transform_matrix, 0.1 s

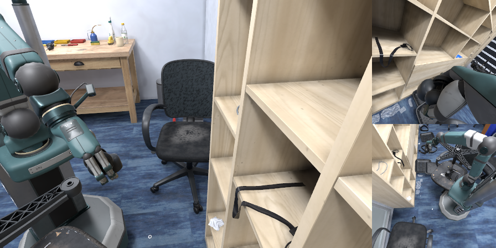R 568 22 140, 10 21 -97, 96 -29 4, 38, tips 15 21 124, 21 77 125, 4 71 124. Camera 947 -147 486, -53 67 -52, 79 62 -1
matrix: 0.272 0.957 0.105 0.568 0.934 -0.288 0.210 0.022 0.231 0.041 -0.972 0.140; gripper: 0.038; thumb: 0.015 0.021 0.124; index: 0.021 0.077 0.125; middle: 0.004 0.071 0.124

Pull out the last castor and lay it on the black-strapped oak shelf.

matrix: 0.328 0.923 0.199 0.603 0.870 -0.377 0.316 0.049 0.367 0.069 -0.928 0.133; gripper: 0.023; thumb: 0.019 0.051 0.115; index: 0.020 0.053 0.120; middle: 0.004 0.062 0.121
